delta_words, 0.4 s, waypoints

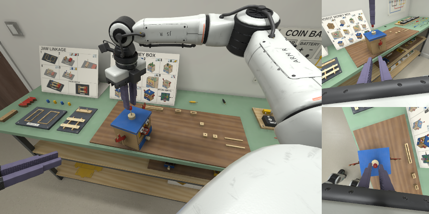R -119 345 429, -9 99 9, 61 -1 79, 22. L -322 400 229, 64 39 66, 72 0 -70, 20. Base. Head -39 40. Camera 558, 0 64 77, 100 0 0

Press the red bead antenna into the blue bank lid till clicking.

R right 0 close 22 L right 0 B500500500
